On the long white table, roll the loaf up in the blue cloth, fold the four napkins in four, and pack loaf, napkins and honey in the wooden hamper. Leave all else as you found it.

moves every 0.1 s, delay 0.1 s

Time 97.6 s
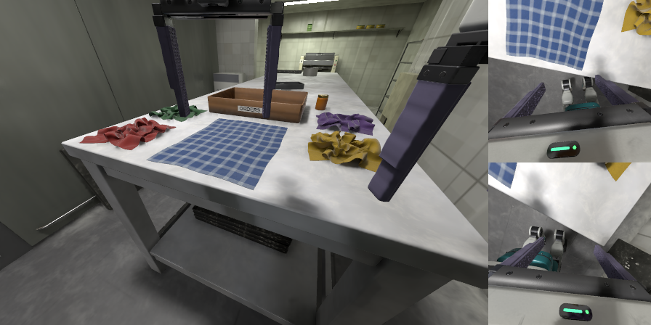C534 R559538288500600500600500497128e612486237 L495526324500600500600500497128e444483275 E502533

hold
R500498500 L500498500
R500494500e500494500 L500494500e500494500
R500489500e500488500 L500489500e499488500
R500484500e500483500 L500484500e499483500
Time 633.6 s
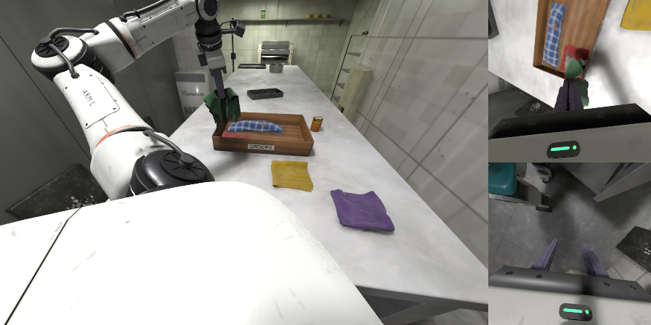C539 R585586187500600500595500532061e568532115 L482550415504590544527541413003e428517338 E572538

L510499527507508504500
L510500526507508504500
L510500526507508504500
L510500526507508504500
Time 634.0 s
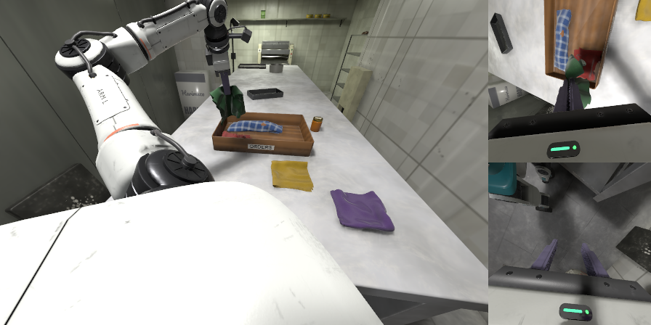C539 R585586187500600500595500532061e568532115 L486550426505585552513551415003e432518342 E572538

L510500526507508504500
L510500526507508504500
L509500526506507504500
L508503526505504502500
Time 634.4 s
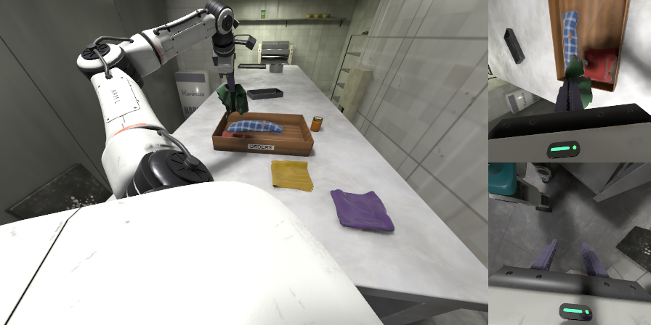C539 R585586187500600500595500532061e568532115 L490550438506580559499559419003e436520347 E572538

L506507526505502501500
L505508525505501500500
L505508525504500500500
L505508526504500500500
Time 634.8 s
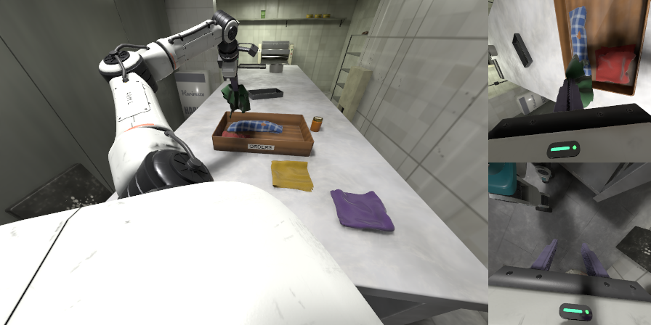C539 R585586187500600500595500532061e568532115 L493552449507576564494564424003e441523351 E572538

L506508526505501500500
L505507525505501500500
L504507525504500500500
L505507526504500500500
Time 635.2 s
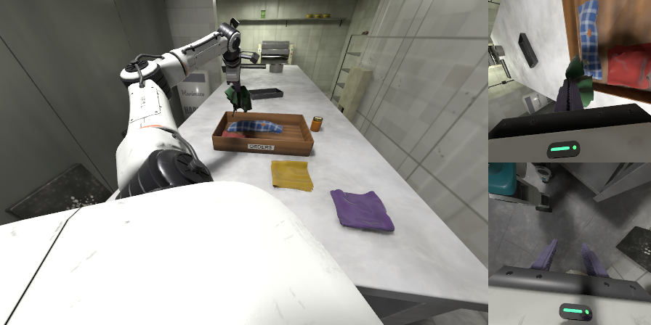C539 R585586187500600500595500532061e568532115 L495556460508573568493569428003e447528356 E572538

L506507526505501500500
L506506525505501500500
L504506523505500500500e532539512
L502507515e529535509
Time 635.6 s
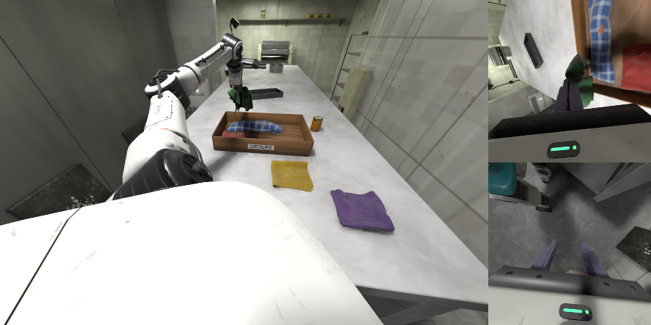C539 R585586187500600500595500532061e568532115 L497559472509568572492573432003e456537361 E572538

L502503506e514515504
Le503503501
hold
hold
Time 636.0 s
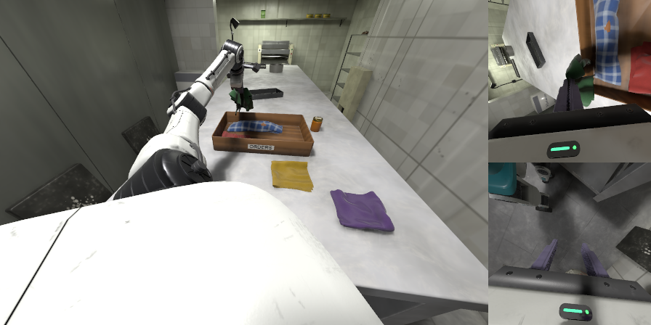C539 R585586187500600500595500532061e568532115 L498561475508567574492574434003e463547363 E572538

hold
hold
hold
hold
